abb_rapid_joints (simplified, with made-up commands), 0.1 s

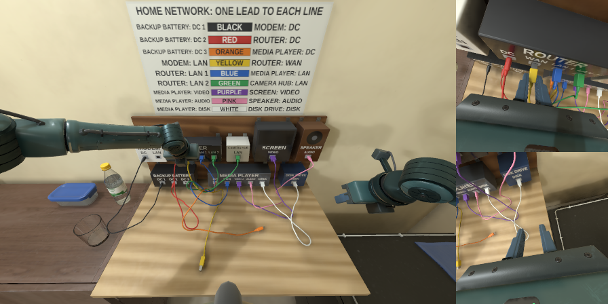R joints 109 86 -115 131 64 -64 50, 422 -342 217, 50 0 -86, 0 -100 0, 30. L joints 102 31 -116 90 66 -55 72, 619 158 204, 57 1 -82, 2 -100 0, 14. Torso joints 494. Base. Head 0 34. Camera 118 0 590, 83 0 -56, 0 -100 0
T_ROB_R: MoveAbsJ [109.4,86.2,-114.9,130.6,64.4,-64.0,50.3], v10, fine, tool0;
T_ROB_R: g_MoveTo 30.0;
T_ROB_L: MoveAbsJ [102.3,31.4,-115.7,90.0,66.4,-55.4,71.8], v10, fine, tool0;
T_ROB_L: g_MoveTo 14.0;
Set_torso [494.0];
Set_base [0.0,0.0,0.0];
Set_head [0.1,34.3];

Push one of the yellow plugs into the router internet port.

T_ROB_R: MoveAbsJ [109.3,86.0,-114.9,130.4,64.5,-63.9,50.3], v10, fine, tool0;
T_ROB_L: MoveAbsJ [101.8,30.7,-115.4,88.1,67.0,-55.0,70.5], v80, fine, tool0;
T_ROB_L: g_MoveTo 0.0;
